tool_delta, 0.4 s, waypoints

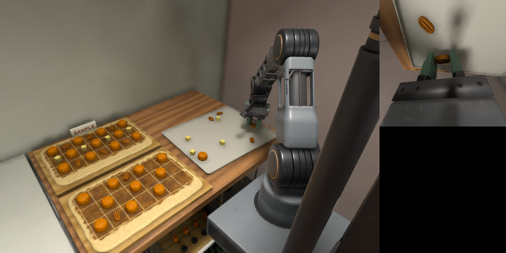R 291 615 942, 1 100 0, -84 0 54, 31. Base. Camera 670, 1 56 83, 100 -1 0

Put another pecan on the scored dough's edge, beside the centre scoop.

R649536487500500499499 B500500500
